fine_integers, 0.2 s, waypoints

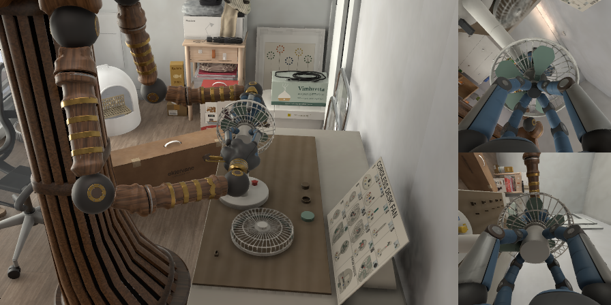R 525 -10 1057, 0 100 -2, 73 1 69, 50, tips 0 -34 178, 35 0 178, 0 36 177, -35 0 178. L 528 115 1058, -2 -100 0, 99 -2 -10, 25, tips 0 22 179, 23 0 178, 0 -23 179, -21 0 179. Base. Camera 623 -1470 1886, -9 85 -52, 99 10 0
52454,-964,105729,-7656,-17641,-17254,4995,0,-3355,17800,3506,13,17779,-11,3600,17732,-3463,45,17764,52827,11512,105836,11797,12725,-12989,2465,0,2156,17889,2290,6,17833,16,-2269,17919,-2140,-8,17865,0,0,0

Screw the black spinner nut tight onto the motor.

52468,-1023,105713,-7689,-17599,-17259,3504,100,45,15708,-1189,-277,14681,186,-604,15130,544,-542,15360,52761,11534,105751,10862,14025,-14268,2589,0,2256,17889,2328,5,17804,24,-2318,17890,-2168,-30,17833,-1,-1,0
